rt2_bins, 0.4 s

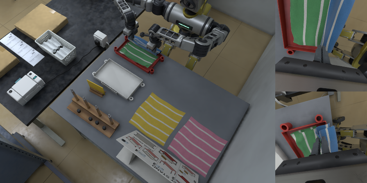R 279 -293 75, -8 1 -100, -99 7 8, 7. L 293 -104 76, -8 1 -100, -99 7 8, 2. Base. Camera 1106 288 1236, -38 -25 -89, -54 84 -1

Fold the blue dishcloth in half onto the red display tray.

0 147 127 121 128 139 128 240 146 127 121 129 138 128 255 128 128 128
